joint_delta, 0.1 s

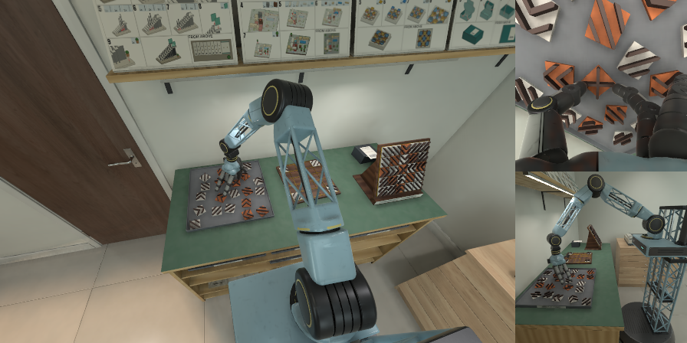R joints 5 56 23 91 -30 39 -97, 774 136 43, 0 0 -100, -64 77 1, 44, tips 0 -37 176, 30 122 160, 0 30 178, -30 122 160. Torso joints 649. Base. Head -14 47. Camera 17 184 920, 66 -17 -73, -24 -97 0

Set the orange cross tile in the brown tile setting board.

R498502497499498498502485t500509498i500495504m500487496r500495504 B500500500
